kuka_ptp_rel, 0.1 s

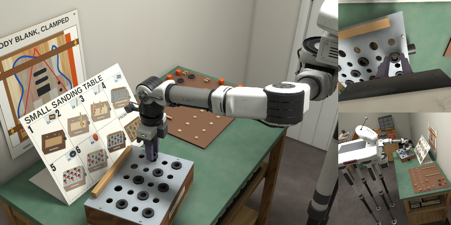R joints -97 106 100 99 76 78 -11, 588 390 972, 0 1 -100, 20 -98 -1, 30. Torso joints 687. Base. Camera 19 1117 1758, 47 -68 -57, -82 -57 0

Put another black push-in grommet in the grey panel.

PTP_REL {A1 0.00, A2 -0.09, A3 0.12, A4 0.15, A5 0.15, A6 -0.15, A7 -0.14}
GRIP(0.0)
